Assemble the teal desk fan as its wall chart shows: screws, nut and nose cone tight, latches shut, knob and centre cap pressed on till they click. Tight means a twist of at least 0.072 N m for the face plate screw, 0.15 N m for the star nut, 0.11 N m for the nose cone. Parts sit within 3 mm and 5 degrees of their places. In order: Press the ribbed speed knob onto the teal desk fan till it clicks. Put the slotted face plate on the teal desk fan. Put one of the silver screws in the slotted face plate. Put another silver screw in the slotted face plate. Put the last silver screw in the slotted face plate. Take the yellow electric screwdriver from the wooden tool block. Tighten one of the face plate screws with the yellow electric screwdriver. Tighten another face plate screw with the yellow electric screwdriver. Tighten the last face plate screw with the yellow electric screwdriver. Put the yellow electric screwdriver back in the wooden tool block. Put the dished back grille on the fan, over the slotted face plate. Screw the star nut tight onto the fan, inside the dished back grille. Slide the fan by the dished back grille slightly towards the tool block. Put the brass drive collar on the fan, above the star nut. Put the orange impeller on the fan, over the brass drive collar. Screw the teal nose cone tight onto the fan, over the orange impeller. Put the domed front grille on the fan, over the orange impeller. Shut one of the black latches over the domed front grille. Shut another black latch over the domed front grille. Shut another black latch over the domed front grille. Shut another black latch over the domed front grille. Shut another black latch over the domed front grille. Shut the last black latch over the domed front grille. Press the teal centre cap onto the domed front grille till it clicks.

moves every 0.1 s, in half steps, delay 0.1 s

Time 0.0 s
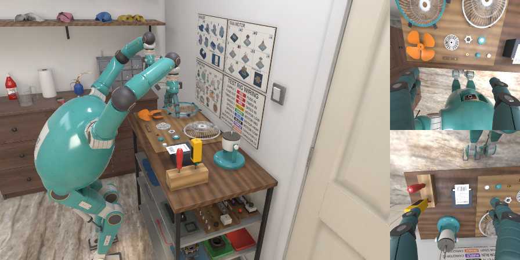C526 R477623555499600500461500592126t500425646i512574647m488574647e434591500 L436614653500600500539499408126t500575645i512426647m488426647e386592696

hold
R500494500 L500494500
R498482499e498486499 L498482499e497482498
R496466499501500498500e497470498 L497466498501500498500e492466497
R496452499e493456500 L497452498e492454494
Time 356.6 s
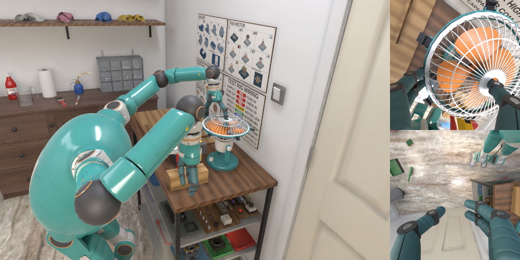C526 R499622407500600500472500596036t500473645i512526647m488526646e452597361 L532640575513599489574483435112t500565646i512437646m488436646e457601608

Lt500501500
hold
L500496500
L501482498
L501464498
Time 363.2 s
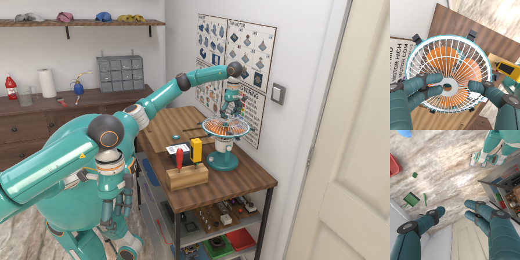C526 R457622373500600500515500599036t500473645i512526647m488526646e395597350 L546630560500600500424500435040t500530629i512472630m488472630e485600594

L477502604500514500500
L477502604500514500500
L477504604500514502500
L479504602500512502500
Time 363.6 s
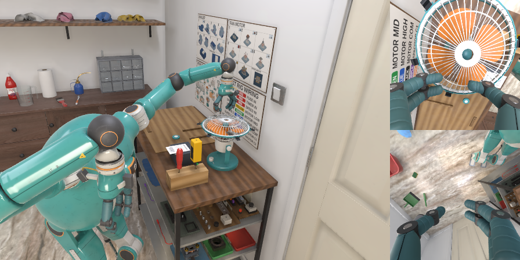C526 R457622373500600500515500599036t500473645i512526647m488526646e395597350 L541631583500600500418500443040t500530629i512472630m488472630e475603602

L479508600502512500500
L481530579502512500500
L486556557500510500500
L494572528500506500500
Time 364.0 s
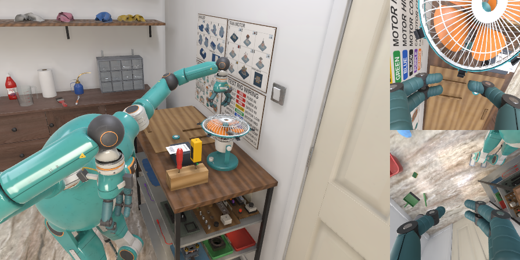C526 R457622373500600500515500599036t500473645i512526647m488526646e395597350 L537637600500600500413500450040t500530629i512472630m488472630e467604607

L499570510
L500560500
L496548500
L480546497
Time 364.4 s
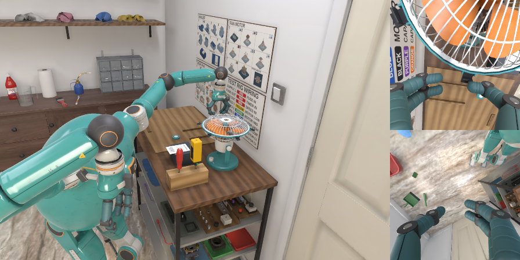C526 R456622373500600500515500599036t500473645i512526647m488526646e395597351 L536648601500600499413500451037t500526624i512472630m488472630e464605609

L462550497t500503507e455514519
L453546491t500508511
L451538483t500516516
L465520484
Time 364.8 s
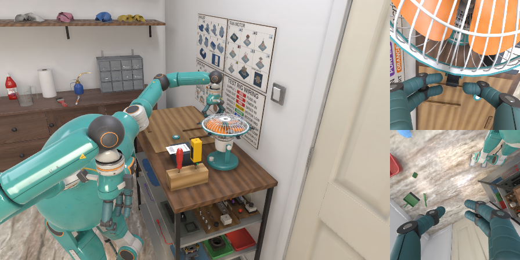C526 R457622373500600500515500599036t500473645i512526647m488526646e395597350 L527655599499600499413499451039t500528630i512472630m488472630e455607612

L477498487t500502500
L491488491
L499484492
L502478498
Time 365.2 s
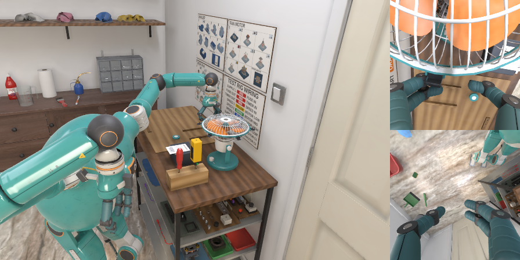C526 R457621373500600500515500599036t500473645i512526647m488526646e395597350 L524653597500600500413500451041t500530630i512472630m488472630e452607613

L500474502t500499499
L500474500500502500500
L502476496
L503480492
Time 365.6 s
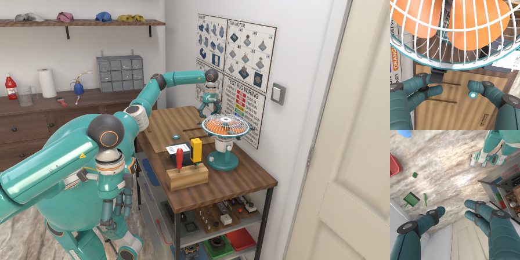C526 R457621373500600500515500599036t500473645i512526647m488526646e395597350 L524648597500600500412500452040t500529629i512472630m488472630e454607613

L505484492
hold
L500498498
L500500498
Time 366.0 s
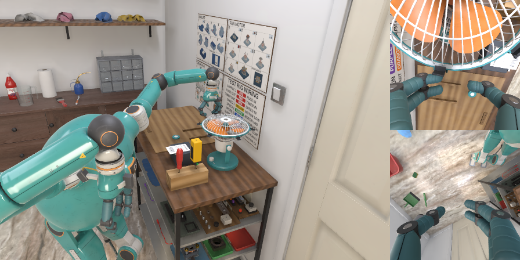C526 R457622373500600500515500599036t500473645i512526647m488526646e395597350 L525646596500600500412500452040t500529629i512472630m488472630e455607612

hold
L498500498500498500500i500501500
L484498499500486500500
L466498498500474500500
L453500489500468500500
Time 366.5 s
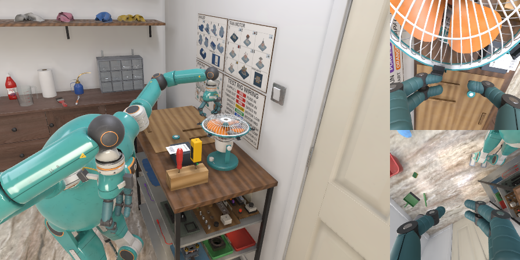C526 R457622373500600500515500599036t500473645i512526647m488526646e395597350 L523646596500600500416500446040t500529629i512472631m488472630e451607613

L446506476500468500500e459512511
L445512460500468500500
L449516449500466500500
L454522441500466500500
